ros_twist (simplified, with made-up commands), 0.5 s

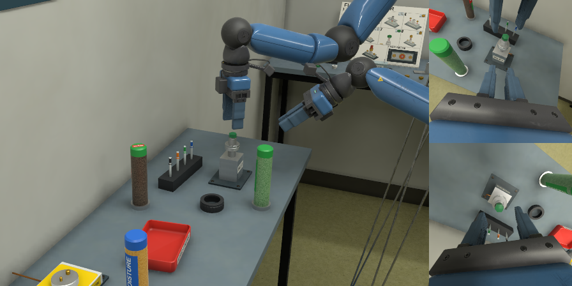R 582 -8 172, 0 0 -100, -29 96 0, 56. L 448 12 172, 76 -10 -64, -13 -99 0, 22. Camera 691 1225 651, -5 -91 -40, -100 4 3

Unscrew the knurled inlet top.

right_twist: {linear: {x: -0.003, y: -0.007, z: -0.116}, angular: {x: 0.00, y: 0.00, z: 0.00}}
right_gripper: {position: 0.053}
left_twist: {linear: {x: -0.001, y: -0.001, z: -0.001}, angular: {x: 0.00, y: 0.00, z: 0.00}}
left_gripper: {position: 0.022}
